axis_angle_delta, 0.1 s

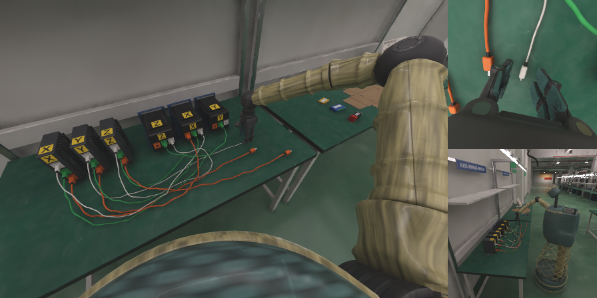R 785 -230 53, 0 -3 -100, 97 24 -1, 46. Base. Head -8 47. Camera 129 -13 678, 68 -9 -73, -14 -99 0

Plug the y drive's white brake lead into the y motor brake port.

position: -0.1 1.2 -1.5; gripper: 2.8
